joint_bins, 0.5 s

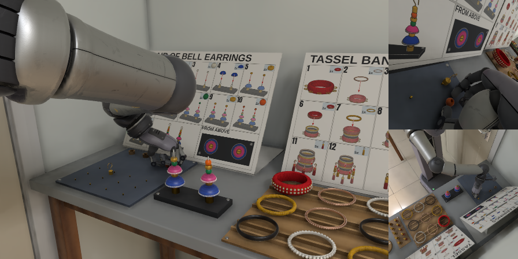R joints 72 13 85 70 45 97 -43, 568 -52 805, 13 4 -99, 29 -96 0, 9, tips 15 24 90, 15 55 92, 5 36 62, -8 34 55. Torso joints 769. Base. Camera -114 -461 1143, 86 42 -29, 43 -90 -3

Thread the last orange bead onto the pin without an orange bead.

128 128 128 128 128 128 128 3 127 132 128 129 121 128 128 128 128 128 128 128 128 128 128 128
